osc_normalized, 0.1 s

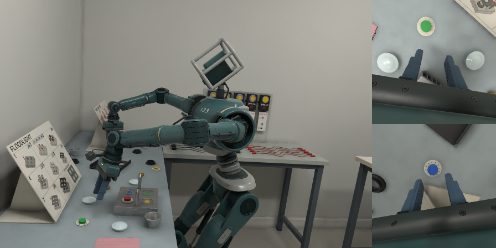R 477 -457 84, 1 1 -100, 95 30 1, 40. L 565 245 89, 30 7 -95, 23 -97 1, 40. Base. Camera 596 1281 574, -30 -93 -20, -95 29 9

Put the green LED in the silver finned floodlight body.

[0.000, 0.000, 0.000, 0.000, 0.000, 0.000, 0.28, 0.072, 0.049, -0.006, -0.032, 0.101, 0.001, 0.27, 0.000, 0.000, 0.000]
